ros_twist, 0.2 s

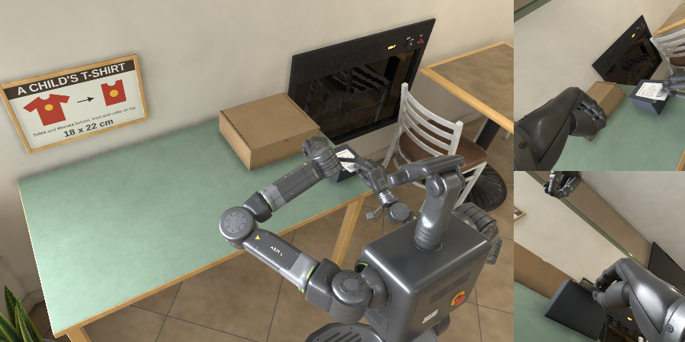R 507 -242 80, 96 -1 -28, 28 0 96, 0, tips 15 41 123, 20 53 125, 4 54 124, -13 53 121, -27 51 109. L 510 -34 221, 32 -19 -93, -80 47 -37, 0, tips 15 -42 124, 22 -52 126, 4 -50 125, -13 -51 122, -27 -53 109. Base. Camera -226 684 1157, 59 -38 -71, -51 -86 4

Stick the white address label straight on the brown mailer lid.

right_twist: {linear: {x: -0.009, y: 0.002, z: 0.021}, angular: {x: 0.00, y: 0.00, z: 0.00}}
right_gripper: {position: 0.000}
right_thumb: {thumb_x: 0.000, thumb_y: 0.000, thumb_z: 0.000}
right_index: {index_x: 0.000, index_y: 0.000, index_z: 0.000}
right_middle: {middle_x: 0.000, middle_y: 0.000, middle_z: 0.000}
right_ring: {ring_x: 0.000, ring_y: 0.000, ring_z: 0.000}
right_little: {little_x: 0.000, little_y: 0.000, little_z: 0.000}
left_twist: {linear: {x: -0.002, y: 0.000, z: 0.001}, angular: {x: 0.00, y: 0.00, z: 0.00}}
left_gripper: {position: 0.000}
left_thumb: {thumb_x: 0.000, thumb_y: 0.000, thumb_z: 0.000}
left_index: {index_x: 0.000, index_y: 0.000, index_z: 0.000}
left_middle: {middle_x: 0.000, middle_y: 0.000, middle_z: 0.000}
left_ring: {ring_x: 0.000, ring_y: 0.000, ring_z: 0.000}
left_little: {little_x: 0.000, little_y: 0.000, little_z: 0.000}
cmd_vel: {linear: {x: 0.000, y: 0.000}, angular: {z: 0.00}}
